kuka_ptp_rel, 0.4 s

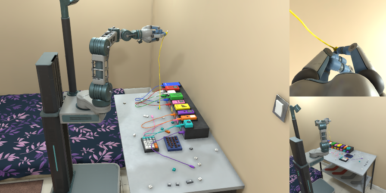R joints 52 -123 -4 101 54 -1 6, 559 190 590, 95 30 -5, 5 2 100, 0, tips 0 21 128, 9 0 153, 0 -19 95, -9 0 154. Torso joints 585. Base. Camera 322 -1707 1115, 6 89 -46, 100 -6 2

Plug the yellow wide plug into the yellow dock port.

PTP_REL {A1 -3.24, A2 0.82, A3 0.31, A4 1.82, A5 1.51, A6 1.66, A7 2.09}
